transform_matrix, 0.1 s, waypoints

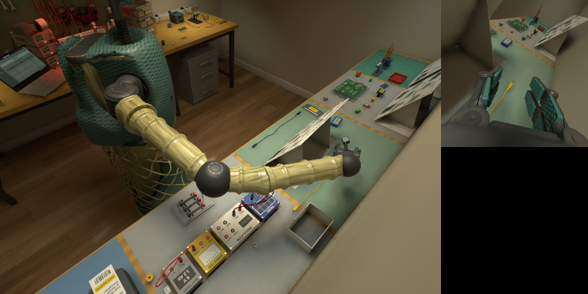R 1024 -242 131, 40 76 -52, 91 -39 13, 56. Base. Camera 548 -954 893, -8 68 -73, 100 8 -3
matrix: 0.103 0.912 0.396 1.024 0.521 -0.389 0.760 -0.242 0.847 0.128 -0.515 0.131; gripper: 0.056
base: 0.000 0.000 0.000

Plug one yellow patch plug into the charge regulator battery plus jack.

matrix: 0.183 0.890 0.418 1.054 0.402 -0.455 0.794 -0.207 0.897 0.022 -0.441 0.094
